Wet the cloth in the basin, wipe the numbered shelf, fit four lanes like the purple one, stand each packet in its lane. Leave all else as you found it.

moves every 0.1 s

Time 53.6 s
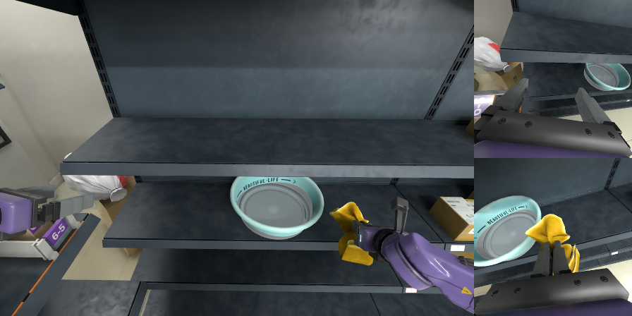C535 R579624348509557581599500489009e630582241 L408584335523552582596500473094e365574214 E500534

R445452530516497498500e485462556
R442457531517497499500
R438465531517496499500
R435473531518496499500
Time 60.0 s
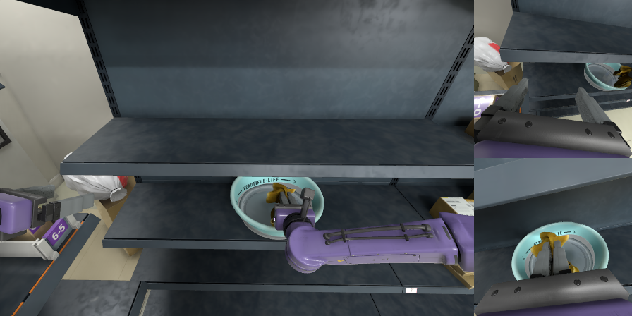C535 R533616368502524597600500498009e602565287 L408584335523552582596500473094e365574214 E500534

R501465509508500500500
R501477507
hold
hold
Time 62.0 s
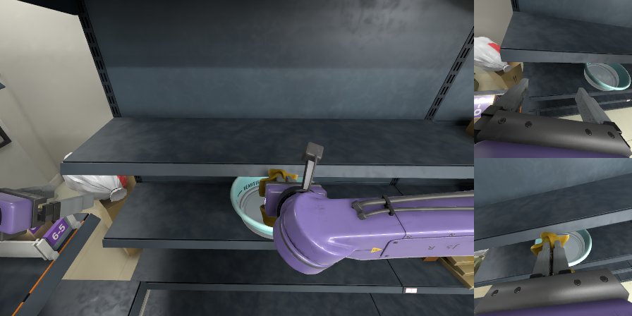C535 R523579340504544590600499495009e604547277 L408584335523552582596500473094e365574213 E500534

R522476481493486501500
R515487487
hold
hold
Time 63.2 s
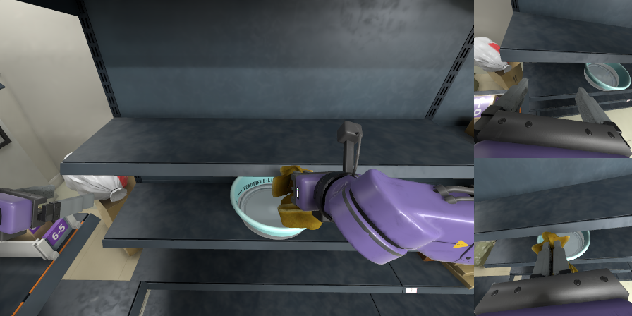C535 R529573335493550587600500508009e614553268 L408584335523552582596500473094e365574214 E500534

B500500516
B500500525
R498500500 L499500499 B500500533
B500500540
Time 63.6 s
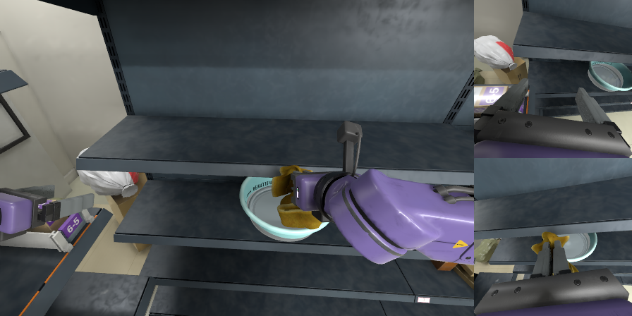C535 R529573335493550586600500508009e614553268 L408584335523552582596500473094e365574213 E500534

L499500499 B500500547
B500500554
B500500561
B500500567
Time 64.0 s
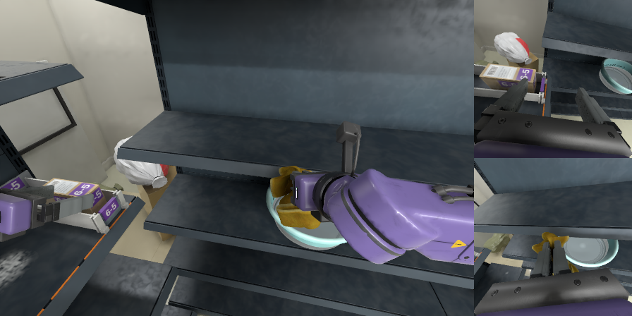C535 R528573335493550586600500508009e614553268 L408584334523552582596500473094e365574213 E500534

R499499500500499499500 L499500499 B500500572
B500500576
L499499499 B500500580
R499500499500499500500 B500500584
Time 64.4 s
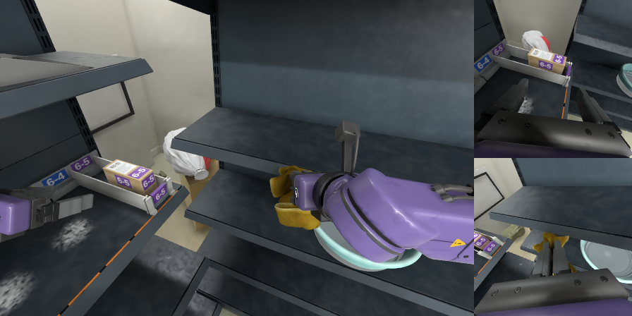C535 R528573335493550586600500508009e614552268 L408584334523552582596500473094e365574213 E500534

B500500587
B500500589
B500500590
L500500499 B500500590
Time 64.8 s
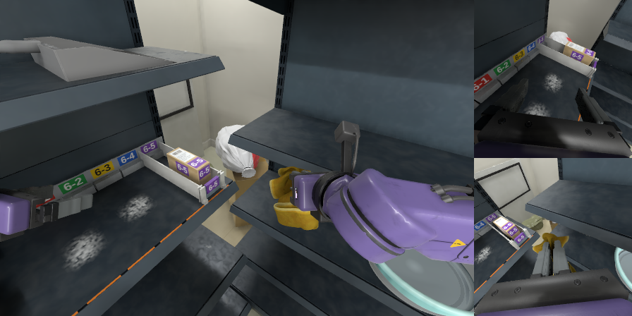C535 R528573335493550586600500508009e614552268 L408584334523552582596500473094e365574213 E500534

B500500590
R500499500 B500500589
B500500587
L500500500 B500500585
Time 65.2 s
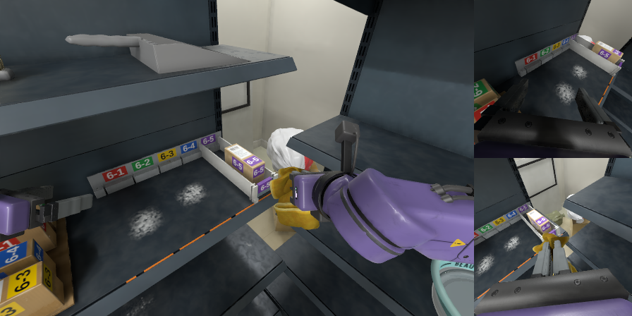C535 R528573335493550586600500508009e614552268 L408584334523552582596500473094e365574213 E500534

B500500581
B500500577
B500500572
B500500567
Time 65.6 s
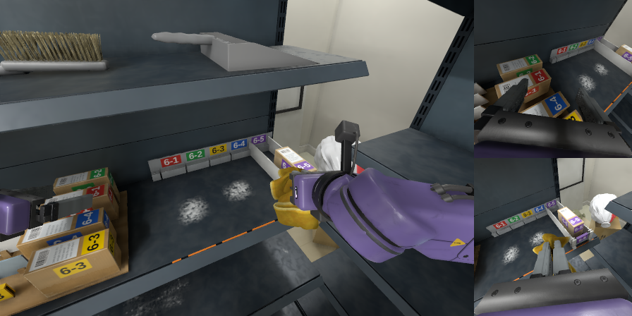C535 R528573335493550586600500508009e614552268 L408584334523552582596500473094e365574213 E500534

B500500561
L501500500 B500500554
R501500499 B500500547
B500500540
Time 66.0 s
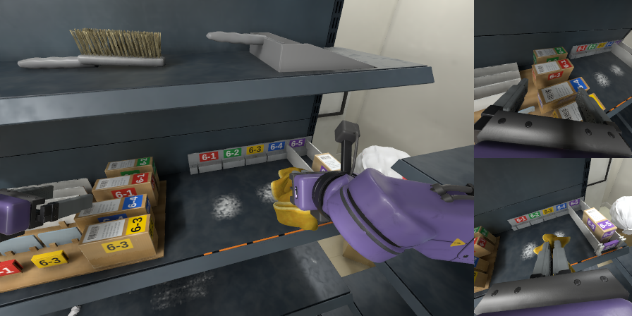C535 R528573335493550586600500508009e614552268 L408584334523552582596500473094e365574213 E500534

L501499501 B500500533
B500500525
L501499501 B500500516
R501500500 L502500501 B500500508
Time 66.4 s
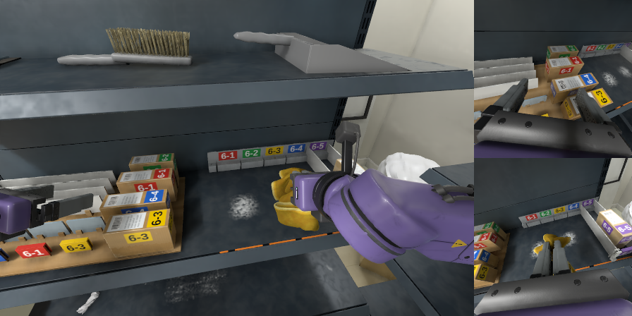C535 R528573335493550586600500508009e614553268 L408584335523552582596500473094e365574213 E500534

hold
hold
hold
hold
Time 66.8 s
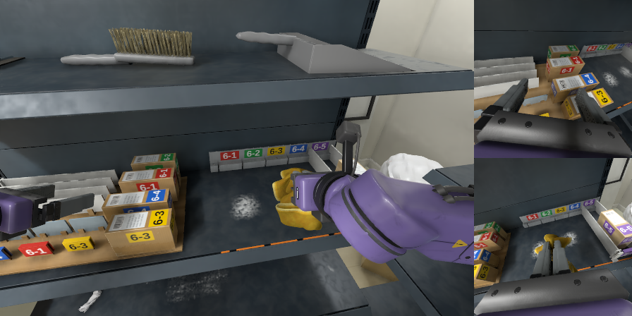C535 R529573335493550586600500508009e614553268 L408584335523552582596500473094e364574214 E500534

hold
hold
hold
hold
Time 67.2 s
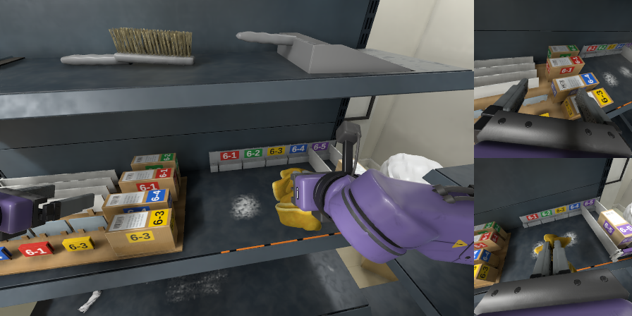C535 R529573335493550586600500508009e614553268 L408584335523552582596500473094e365574214 E500534

hold
hold
hold
hold
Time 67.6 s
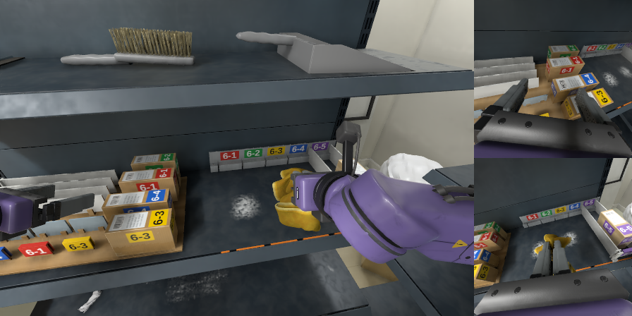C535 R529573335493550586600500508009e614553268 L408584335523552582596500473094e365574214 E500534

hold
hold
R505504508498499500500
R510510518496499499500
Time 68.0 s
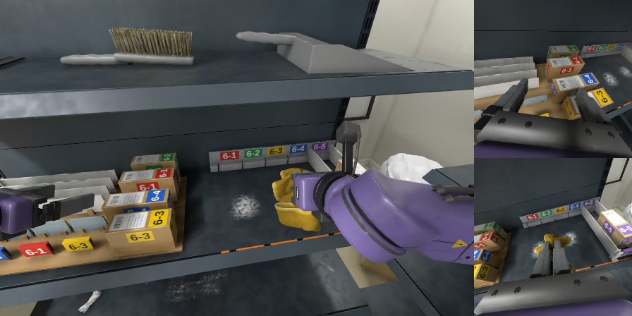C535 R529573336493550586600500508009e614553268 L408584335523552582596500473094e365574214 E500534

R518519532492498499500
R524525542490498499500
R529530549488498499500
R532532552488498499500
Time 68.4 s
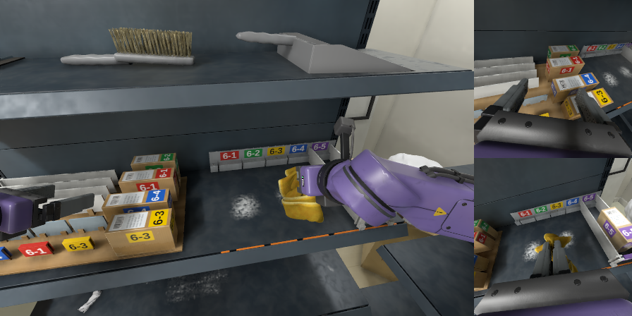C535 R535580347492558581600500509009e616558269 L408584335523552582596500473094e365574214 E500534

R535532553488497499500
R536531553488497498500
R537531553488497498500
R536532552488497498500
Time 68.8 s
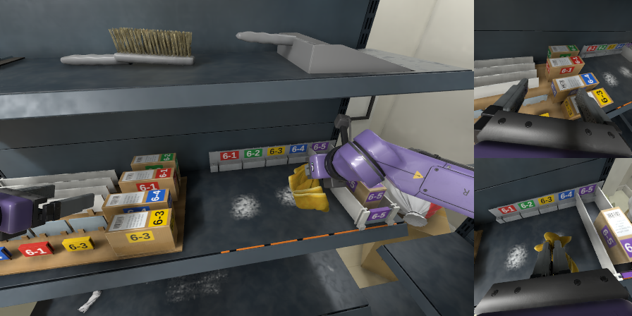C535 R546590364492569572599500512009e615562271 L408584335523552582596500473094e365574214 E500534

R534534552489497498500
R531535551489496499500
R527535548489496499500
R521534543490496499500
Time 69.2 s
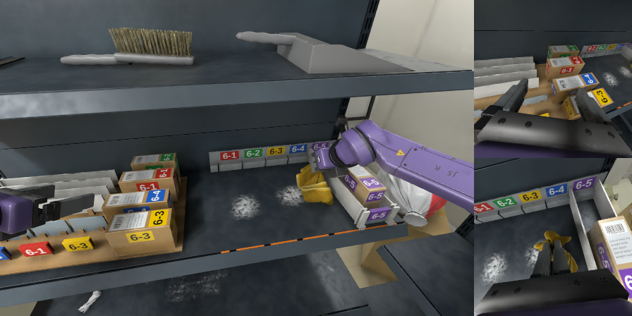C535 R557601380491578562599500515009e611564278 L408584335523552582596500473094e365574214 E500534

R513531534493497499500
R505527527496498499500
R499524521
R496523518
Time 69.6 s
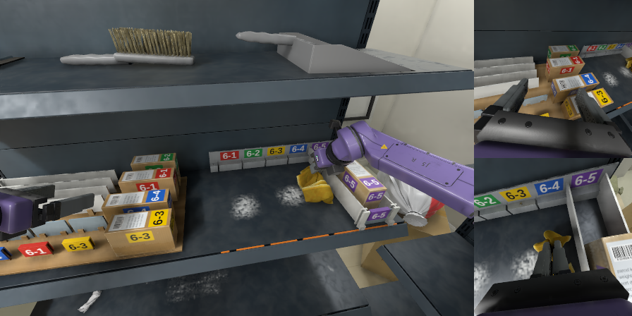C535 R560610390490582556599500517009e606567285 L408584335523552582596500473094e365574214 E500534

R496523518
R496523517
R497521517
R497519515
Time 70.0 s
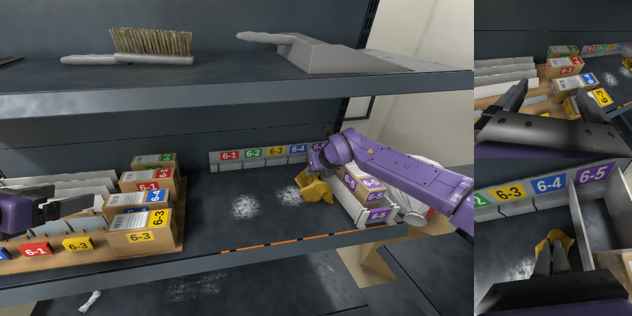C535 R559618395490582556599500517009e602570289 L408584335523552582596500473094e365574214 E500534

R498513511
hold
hold
R500503501
